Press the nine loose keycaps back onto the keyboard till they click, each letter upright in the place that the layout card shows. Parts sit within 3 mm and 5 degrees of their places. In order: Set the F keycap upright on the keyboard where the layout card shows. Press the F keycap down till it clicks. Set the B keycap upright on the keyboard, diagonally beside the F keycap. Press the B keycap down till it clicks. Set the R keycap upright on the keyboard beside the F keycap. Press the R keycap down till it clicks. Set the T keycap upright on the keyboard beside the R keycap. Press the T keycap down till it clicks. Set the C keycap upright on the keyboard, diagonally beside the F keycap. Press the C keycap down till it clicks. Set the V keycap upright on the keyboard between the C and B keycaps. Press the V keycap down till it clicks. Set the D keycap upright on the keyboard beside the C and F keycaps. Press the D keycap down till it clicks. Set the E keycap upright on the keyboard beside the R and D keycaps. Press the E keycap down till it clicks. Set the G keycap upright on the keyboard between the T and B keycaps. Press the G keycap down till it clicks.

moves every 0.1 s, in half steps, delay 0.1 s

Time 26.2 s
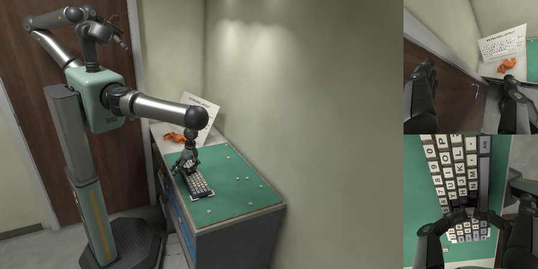C529 R487703516495600498407495463009t500485629i523593637m500512631r477593637e497595455 L383549621545564563548542423126t500576645i523426647m500426647r477426647e280528588

hold
hold
hold
hold
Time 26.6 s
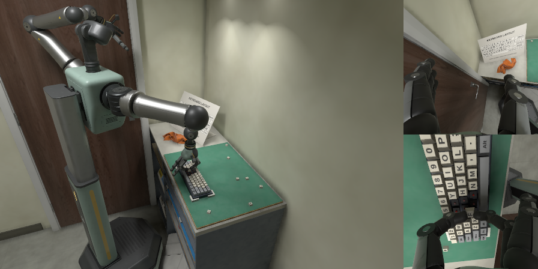C529 R487703516495600498407495463009t500485629i523593637m500512631r477593637e497595454 L383549621545564563548542423126t500576645i523426647m500426647r477426647e280528588

R500498500
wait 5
R504500500
R510502501
R510504503500502500500
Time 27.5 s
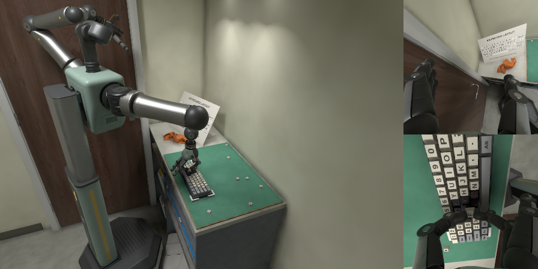C529 R488703516495600498407495463009t500485629i523593637m500512631r477593637e497595455 L383549621545564563548542423126t500576645i523426647m500426647r477426647e280528588

R506506502
R502508500
R500508498t500503498i500501499m500497499r500501499
R500506498
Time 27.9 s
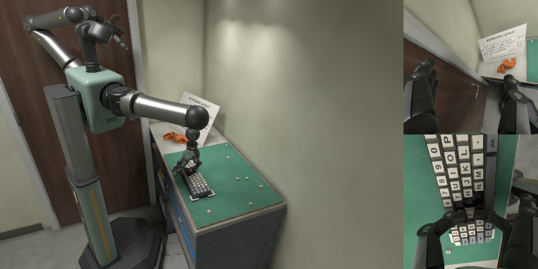C529 R489705517495600498407495464009t500485629i523593637m500512631r477593637e497596455 L383549621545564563548542423126t500576645i523426647m500426647r477426647e280528588

R498506498
R498502500i500499501r500499501
Rt500501499m500498499
Rt500501500i500499500m500499500r500499500
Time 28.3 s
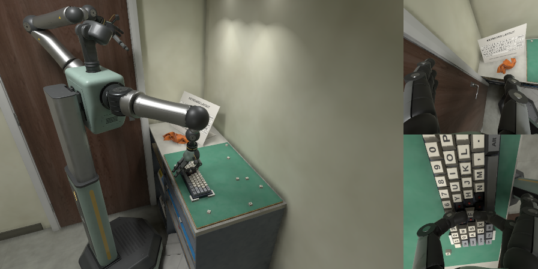C529 R489706517495600498407495464008t500486629i523593637m500512631r477593637e497596456 L383549621545564563548542423126t500576645i523426647m500426647r477426647e280528588

Rt500499500m500501500
Ri500501499r500501499
Rt500498500m500502500
Ri500505496m500503500r500505496
Ri500507495m500502500r500507495
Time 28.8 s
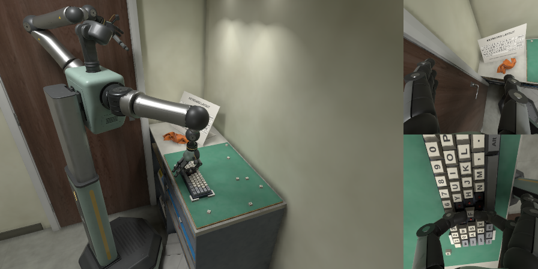C529 R489706517495600498407495464011t500484629i523594636m500513631r477594636e497596456 L383549621545564563548542423126t500576645i523426647m500426647r477426647e280528588

R498500498i500508494r500508494
hold
Ri500503498r500503498
hold
Ri500501499r500501499
hold
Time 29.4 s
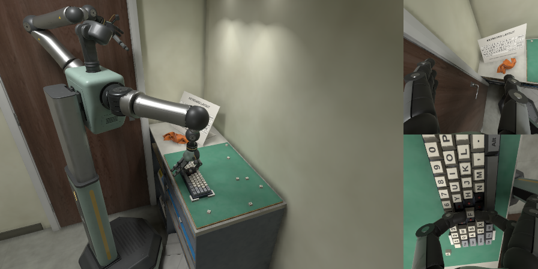C529 R489706517495600498407495464013t500484629i523601631m500514631r477601631e497596456 L383549621545564563548542423126t500576645i523426647m500426647r477426647e280528588

Ri500502498r500502498
R496496500
R494492502t500502501m500498500
Rt500505501m500494500
Rt500505500i500502498r500502498
Rt500505500m500494500
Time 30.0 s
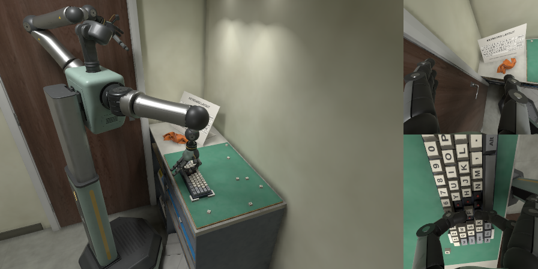C529 R488705517495600498407495464008t500486629i523601631m500512631r477601631e497596456 L383549621545564563548542423126t500576645i523426647m500426647r477426647e280528588

Rt500504500m500494500
Rt500504500
Rt500504500
R498504498t500500499m500498499
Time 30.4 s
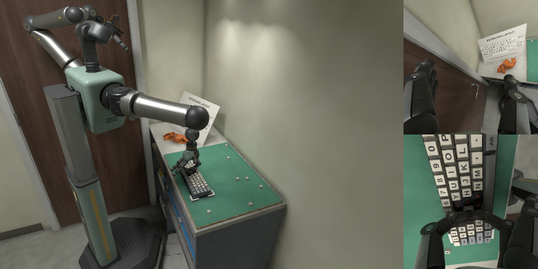C529 R488705517495600498407495464000t500490629i523600631m500506631r477600631e497596456 L383549621545564563548542423126t500576645i523426647m500426647r477426647e280528588

R498508498t500502498i500501499m500495497r500501499
R498512498i500499501r500499501
R500518498i500498502r500498502
R498522498i500498502r500498502
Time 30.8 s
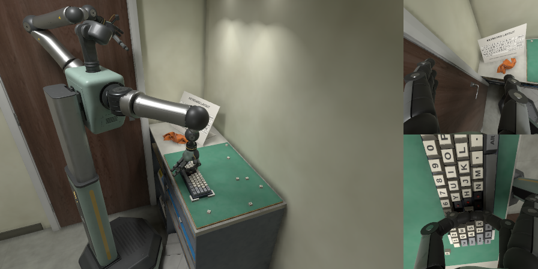C529 R488706517495600499407495464000t500492627i523599633m500505629r477599633e497596456 L383549621545564563548542423126t500576645i523426647m500426647r477426647e280528588

R498524496
Ri500498501r500498501
R498520494i500499501r500499501
hold
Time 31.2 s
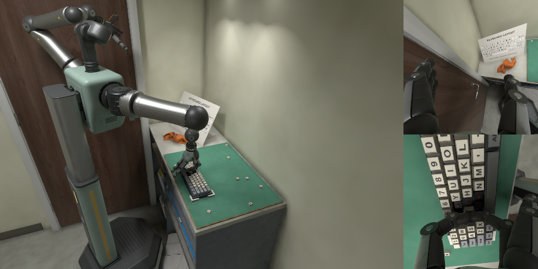C529 R488707518496600499407496464000t500492625i523595635m500505628r477595635e497597456 L382549621545564563548542423126t500576645i523426647m500426647r477426647e280528588

hold
R500498496
R500478506
R505468543500504500500t500499501i500502498m500500501r500502498
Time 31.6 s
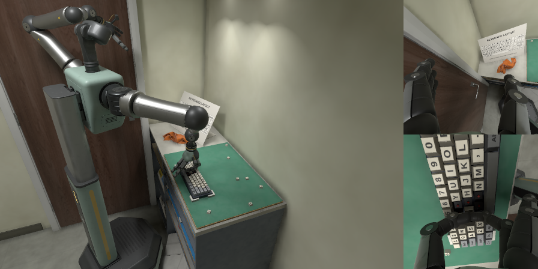C529 R488706517495600498407495464000t500491628i523596635m500505630r477596635e497596456 L383549621545564563548542423126t500576645i523426647m500426647r477426647e280528588

R506468581500506500500t500495501i500504496m500506500r500504496e528480578
R506482607498506500500t500492501i500507494m500511500r500507494
R508496621500508498500i500508493r500508493
R509508619500508500500
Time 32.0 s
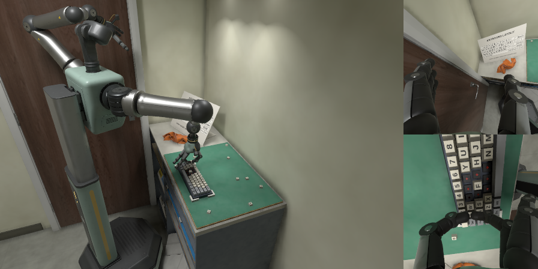C529 R490701540495600498405495469010t500485629i523600632m500513630r477600632e503594477 L383549621545564563548542423126t500576645i523426647m500426647r477426647e281528588

R509514613500506500500t500497500i500503497r500503497
R507518591500506498500i500502498r500502498
R505518567502506498500i500503498
R503516538r500503497
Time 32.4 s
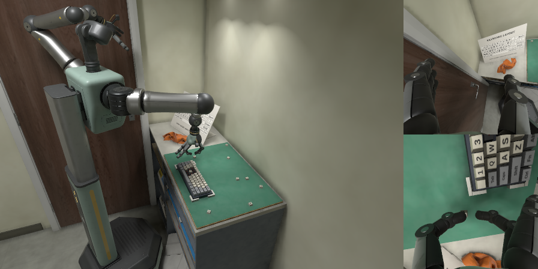C529 R491704559495600498404495473015t500483629i523600631m500516631r477600631e503597498 L383549621545564563548542423126t500576645i523426647m500426647r477426647e280528588

R501512516i500502498
R500506504
Rr500504497
hold
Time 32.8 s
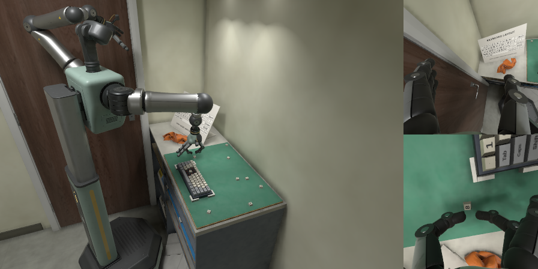C529 R491706563495600499404495474016t500482629i523603629m500516631r477600631e503598501 L383549621545564563548542423126t500576645i523426647m500426647r477426647e280528588

Rr500502498
hold
hold
R502508496500502500500
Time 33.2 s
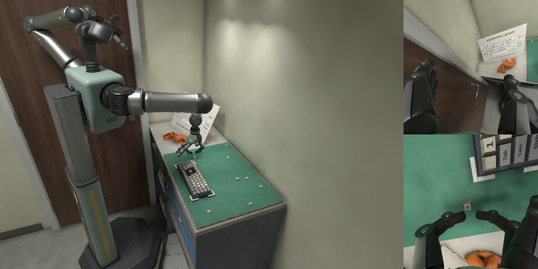C529 R491706563495600499404495474016t500482629i523603629m500516631r477603629e503598501 L383549621545564563548542423126t500576645i523426647m500426647r477426647e280528588

R504518494
R504522496500502500500
R504520498
R500514498
